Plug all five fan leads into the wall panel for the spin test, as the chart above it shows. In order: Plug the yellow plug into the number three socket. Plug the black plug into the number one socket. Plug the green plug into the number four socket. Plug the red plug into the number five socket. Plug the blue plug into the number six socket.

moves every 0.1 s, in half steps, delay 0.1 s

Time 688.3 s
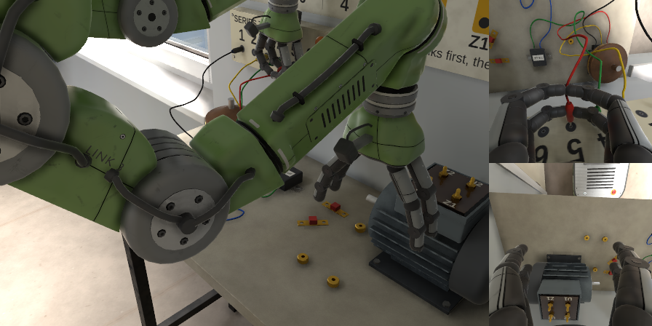C531 R542597371500600500430500571126t518426647i518574647m482574647r482426647e481562333 L517591487493599515442484580000t518500629i518486629m482488631r482510629e458544435

L507500505
L505498505
L503498504
hold
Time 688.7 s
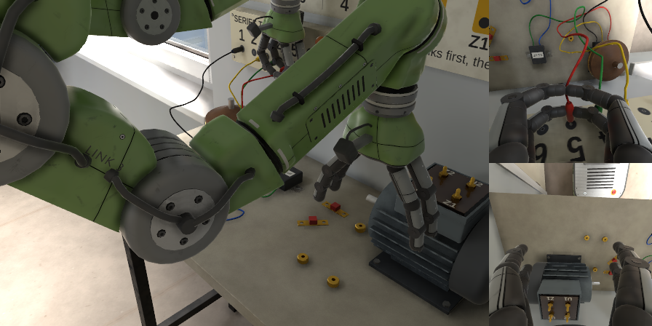C531 R542597371500600500430500571126t518426647i518574647m482574647r482426647e481562333 L518592488494599515442484580000t518500629i518486629m482488631r482510629e459544435

L502498502
hold
hold
L505496503t501488490i500519487m500524483r500478486
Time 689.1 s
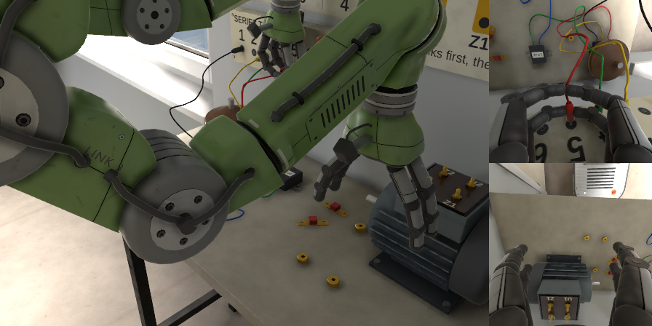C531 R542597371500600500430500571126t518426647i518574647m482574647r482426647e481562333 L518592488494599515442484580000t518500629i518486629m482488631r482510629e459544436

L507496507t501486488i500522485m500526481r500476484
L507498507m500527480r500475483
L507498509t500486488
L512498510i500522485
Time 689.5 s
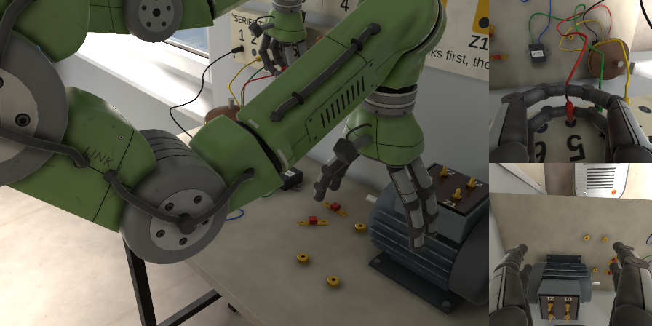C531 R542597371500600500430500571126t518426647i518574647m482574647r482426647e481562333 L519592488494599515442485580000t518499629i518487629m482488630r482510629e460543436

L514496512
L514498514
L514498514
hold
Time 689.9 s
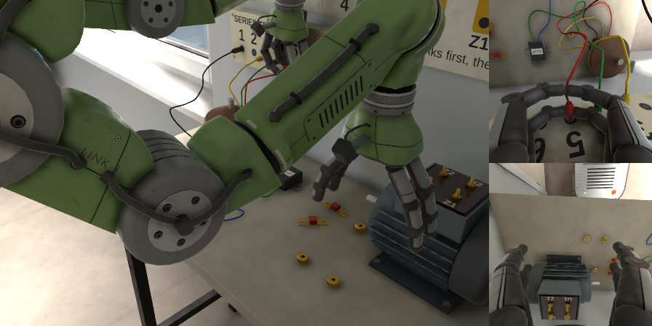C531 R542597371500600500430500571126t518426647i518574647m482574647r482426647e481562333 L520592489494599515442485580000t518499629i518487629m482488630r482510629e461542437

Lm500527481
hold
hold
L505498503t500489490i500520487m500524483r500478486
L500498500t500500496i500511494m500513492r500489494
